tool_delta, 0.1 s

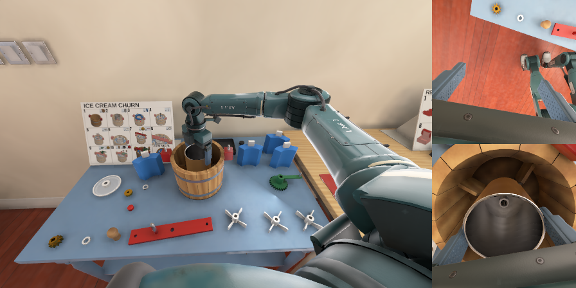R -70 408 439, -2 100 -2, 72 0 -69, 100. L -451 232 93, 0 100 -1, 99 1 11, 110. Base. Head -26 39. Camera 562, 0 63 78, 100 0 0

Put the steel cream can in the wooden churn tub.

R500500516500500500489 L500500500
